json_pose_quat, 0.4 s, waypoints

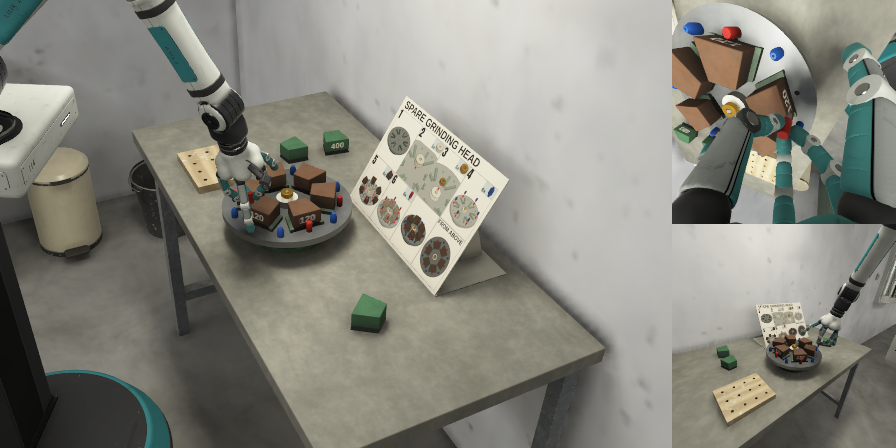R 539 149 167, 14 26 -96, -97 21 -9, 10, tips 0 -12 146, 90 -29 145, 8 11 146, -8 10 146, -89 -29 145. Base. Camera 775 -1222 1082, -3 81 -58, 100 5 2
{"arm": {"position": [0.539, 0.149, 0.167], "rotation": [0.137, -0.625, 0.766, 0.055], "gripper": 0.010, "thumb": [0.000, -0.012, 0.146], "index": [0.090, -0.029, 0.145], "middle": [0.008, 0.011, 0.146], "ring": [-0.008, 0.010, 0.146], "little": [-0.089, -0.029, 0.145]}, "base": [0.000, 0.000, 0.000]}

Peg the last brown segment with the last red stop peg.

{"arm": {"position": [0.542, 0.143, 0.127], "rotation": [0.136, -0.617, 0.773, 0.052], "gripper": 0.000, "thumb": [0.000, -0.006, 0.143], "index": [0.089, -0.029, 0.145], "middle": [0.004, 0.005, 0.143], "ring": [-0.004, 0.005, 0.142], "little": [-0.089, -0.030, 0.145]}}
